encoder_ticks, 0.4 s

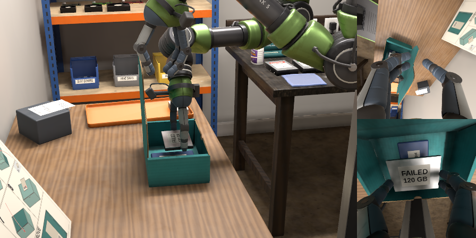R joints -22 -1 93 37 -80 106, 428 -11 79, 1 -2 -100, 6 -100 2, 94, tips 0 -58 145, 12 53 147, -12 53 147. L joints -16 -1 132 -25 -89 -151, 480 164 309, 14 0 -99, 92 37 13, 24, tips 0 21 146, 12 -20 147, -12 -20 147. Torso joints 780. Base. Camera 513 1135 596, -6 -92 -38, -100 8 -2
1794,2040,3110,2468,1139,3259,94,0,-58,145,12,53,147,-12,53,147,1870,2034,3550,1764,1035,333,24,0,21,146,12,-20,147,-12,-20,147,780,0,0,2048

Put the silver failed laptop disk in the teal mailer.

1795,2048,3021,2479,1203,3208,79,0,-38,146,12,38,147,-12,38,147,1870,2034,3550,1764,1035,333,24,0,21,145,12,-20,147,-12,-20,147,780,0,0,2048
